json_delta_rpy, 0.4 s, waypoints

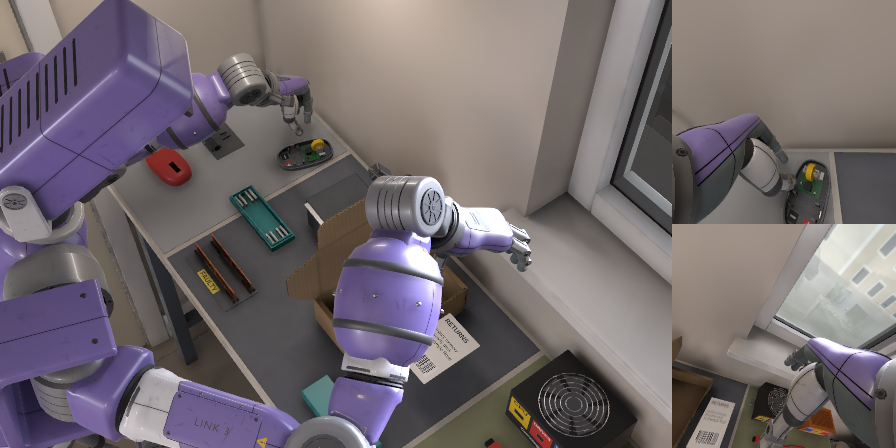R 560 -186 1159, 0 0 -100, 100 0 0, 96, tips 15 -12 123, 21 106 124, 4 106 125, -13 107 122. L 513 408 851, 13 -15 -98, -72 -70 2, 8, tips 15 -30 124, 15 -64 125, 7 -43 72, -10 -40 66. Base. Camera 183 -792 2200, 18 57 -80, 93 -35 -4

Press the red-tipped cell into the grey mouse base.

{"right": {"position": {"x": 0.1, "y": 0.0, "z": 0.0}, "rotation": {"roll": 0.0, "pitch": 0.1, "yaw": 0.0}}, "left": {"position": {"x": -19.1, "y": 16.3, "z": 0.3}, "rotation": {"roll": -0.9, "pitch": 0.8, "yaw": -37.7}, "thumb": {"thumb_x": 0.2, "thumb_y": -0.3, "thumb_z": 0.0}, "index": {"index_x": -0.2, "index_y": 0.1, "index_z": 0.0}, "middle": {"middle_x": 0.0, "middle_y": -0.9, "middle_z": 3.0}, "ring": {"ring_x": -0.1, "ring_y": -0.5, "ring_z": -0.8}}, "base": {"forward": 0.1, "left": -0.2, "turn_left": 0.0}}
